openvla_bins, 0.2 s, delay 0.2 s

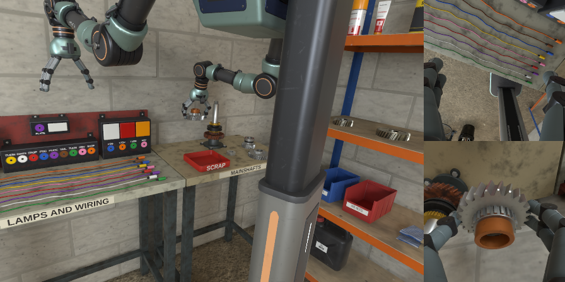R -82 -127 1265, -20 80 57, -94 1 -34, 83, tips 0 -52 145, 12 48 147, -12 50 147. L -470 -182 850, -6 95 30, 60 -20 77, 126, tips 0 75 145, 12 -74 147, -12 -74 147. Base. Camera 449, 6 -95 -30

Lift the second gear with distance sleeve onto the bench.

123 149 130 128 128 128 139 128 128 128 128 128 128 128 128 128 128 128 128 128 128 128 255 128 128 128 128 128 128 128 128 128 128 128 128
